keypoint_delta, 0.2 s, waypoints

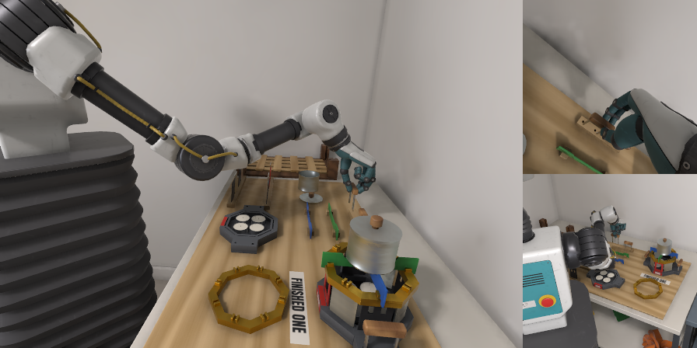R 260 278 658, 4 100 0, 100 -4 -2, 9, tips 15 34 124, 23 58 125, 6 57 125, -9 40 59, -21 40 53. Base. Camera 391, 0 35 94, 100 -1 0

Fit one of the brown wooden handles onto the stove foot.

R471500503510499498492500505t502520493i499491497m499490495r499501499l500500499 B500500500
